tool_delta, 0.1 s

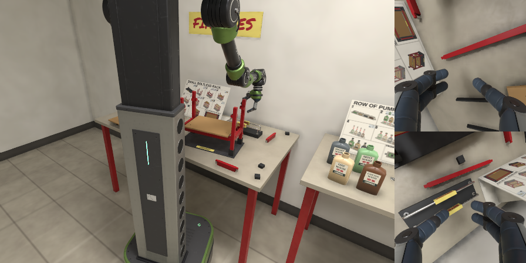R 343 550 1497, -39 88 25, -51 -44 74, 36, tips 0 -27 146, 12 26 146, -12 26 146. L -206 583 1606, 34 90 26, -81 42 -40, 40, tips 0 29 146, 12 -28 146, -12 -28 146. Base. Camera 1477, 1 44 90, 100 -1 0

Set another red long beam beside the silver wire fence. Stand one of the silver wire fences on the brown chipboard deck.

R505499503510508467501t500500500i500500500m500500500 L511503503497503521501t500500500i500500500m500500500 B500500500
